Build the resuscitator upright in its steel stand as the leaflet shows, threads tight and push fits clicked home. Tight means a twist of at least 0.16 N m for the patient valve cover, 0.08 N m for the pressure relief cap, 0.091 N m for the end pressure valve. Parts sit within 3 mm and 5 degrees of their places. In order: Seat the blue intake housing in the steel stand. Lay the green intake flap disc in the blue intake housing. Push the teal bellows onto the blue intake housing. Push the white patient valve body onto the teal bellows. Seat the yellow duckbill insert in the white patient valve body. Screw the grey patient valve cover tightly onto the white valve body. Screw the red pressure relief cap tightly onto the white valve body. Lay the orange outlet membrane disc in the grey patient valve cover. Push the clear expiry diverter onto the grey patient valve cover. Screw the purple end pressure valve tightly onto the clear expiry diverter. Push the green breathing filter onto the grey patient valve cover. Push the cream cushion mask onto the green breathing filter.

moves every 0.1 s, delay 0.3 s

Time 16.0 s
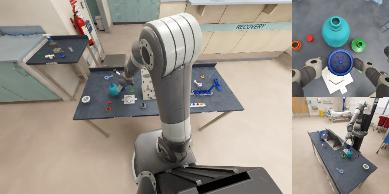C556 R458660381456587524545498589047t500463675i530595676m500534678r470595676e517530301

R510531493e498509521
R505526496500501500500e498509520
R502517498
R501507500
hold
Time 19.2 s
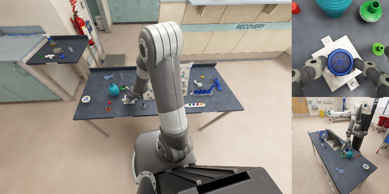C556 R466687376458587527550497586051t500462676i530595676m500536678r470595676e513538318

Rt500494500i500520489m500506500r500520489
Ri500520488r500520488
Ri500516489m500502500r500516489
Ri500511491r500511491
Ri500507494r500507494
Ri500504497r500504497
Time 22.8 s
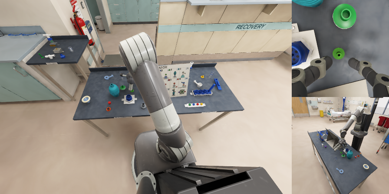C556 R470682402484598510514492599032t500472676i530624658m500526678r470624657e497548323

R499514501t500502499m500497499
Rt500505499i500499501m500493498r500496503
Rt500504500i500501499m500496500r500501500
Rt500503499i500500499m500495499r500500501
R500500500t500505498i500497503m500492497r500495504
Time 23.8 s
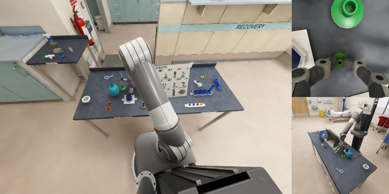C556 R470691403484598510514493599008t500482675i530618663m500514676r470615665e495553328

Rt500507497i500496503m500489496r500501499
Rt500507497i500495503
Rt500508497i500495503
Ri500499500m500488495r500496502
R500497500
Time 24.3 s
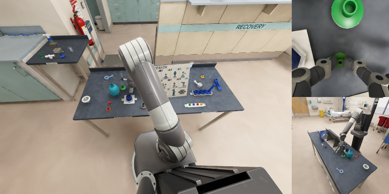C556 R470691403484598510514493599008t500483675i530608670m500514677r470608670e495553328

R500488500r500494503
R499478496r500494503
R497468487500502500500
R495464477499505500500r500495502
R493466466499507500500
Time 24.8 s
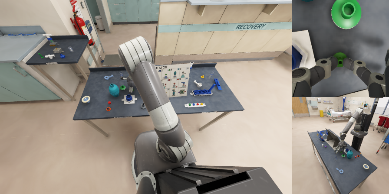C556 R469687402484598510514492599008t500483675i530601675m500514677r470603673e496552326

R492474459499508500500m500488496r500496502
R493486455499507500500
R495499460499505500500
R497510475
R499514490
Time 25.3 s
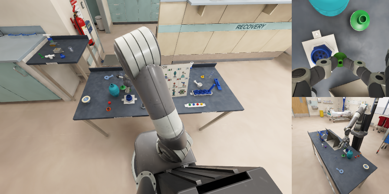C556 R466671384485598511526493596008t500483675i530601675m500514677r470596676e500537306

R500509497
hold
hold
hold
R499505500501500499500
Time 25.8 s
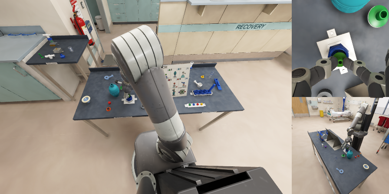C556 R465675376485598511528494596008t500483675i530601675m500514677r470595676e499536304

R499509500502500498500
R499511500
R500510500
hold
hold
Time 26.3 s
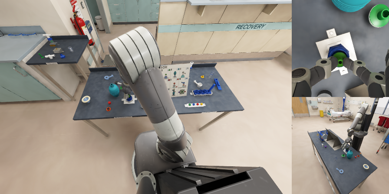C556 R465678377487598512527492596008t500483675i530601675m500514677r470595676e497538304

hold
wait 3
R501501500
hold
hold
Rt500505498i500506497m500491496
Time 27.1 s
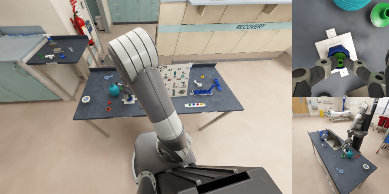C556 R465679376487598512527492596008t500483675i530601675m500514677r470595676e497538305

Rt500502500i500502499m500497499
Rt500499500i500499501m500501500
Rt500498500m500502500
Rt500497500m500502500
Rt500497500
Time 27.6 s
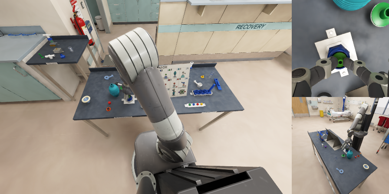C556 R465679377487598512527492596009t500483675i530604673m500515677r470595676e497538305

Rt500496501i500504498m500502500r500505497
Rt500496501
R500499500t500496501m500501500
R501494498t500495501
R503487497r500501500
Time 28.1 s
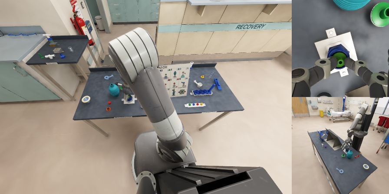C556 R465679377487598512527492596013t500482674i530604673m500518678r470597675e497538305

R503483497i500505497r500504499
R502484498t500500501i500508495m500501500r500512493
R501490499i500514490r500516489
Ri500510493r500515490
Ri500507494r500513491
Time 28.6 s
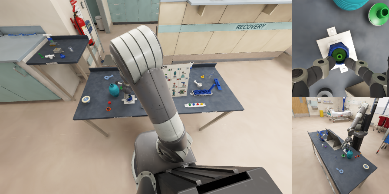C556 R466674375487598513527492596018t500478675i530605672m500518678r470603673e500535301

Ri500506495r500508494
R500498500t500495500i500509492m500505500r500504496
R500491500t500487500i500510491m500513500
R499482501
R494470504500500501500i500505496
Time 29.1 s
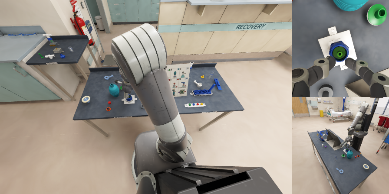C556 R467672375487598512527492596018t500478676i530616664m500519678r470623659e500535300

R489462509500499502500i500503497
R481461515501498506500i500504496e507496493
R474465520501497509500i500502498e505499500
R468470523502496511500
R466475525502496513500
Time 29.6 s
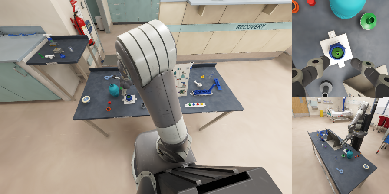C556 R464660377485598513527492596043t500466676i530623659m500532678r470624657e505532296

R463480525502496514500
R460484525502496515500
R458488525502496514500
R458492524502497513500
R458499522501497511500
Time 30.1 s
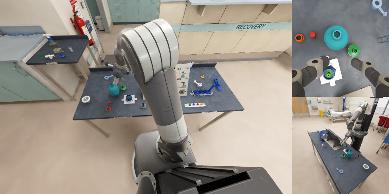C556 R443642391462591514521494598043t500465676i530625657m500532678r470624657e505534303

R461506519501498509500
R473512513
R486514507
R494509502
hold
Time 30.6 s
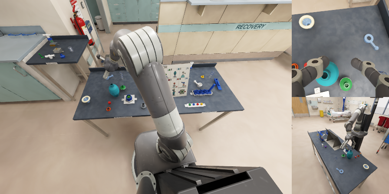C556 R421641402445582512516496599044t500465676i530625657m500532678r470624657e498542314

hold
R501500500
R502501499
R506501495
R512501489
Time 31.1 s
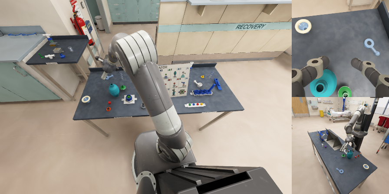C556 R419644403444582513517496598044t500465676i530625657m500532678r470624657e497543316

R521503482500501501500
R526505477500502501500
R528508475500502500500
R525511477500501500500
R512519486e502497497
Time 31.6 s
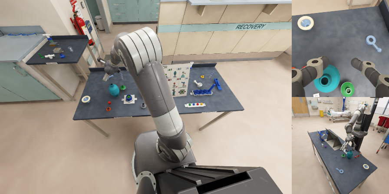C556 R426645398443581514518496598044t500465676i530625657m500532678r470624657e504538311

R500525496t500504500m500497500
R494524500t500512500m500489500
R497516501t500512500m500489500
R500507501t500512500m500489500
Rt500504499i500499501m500494499r500499501
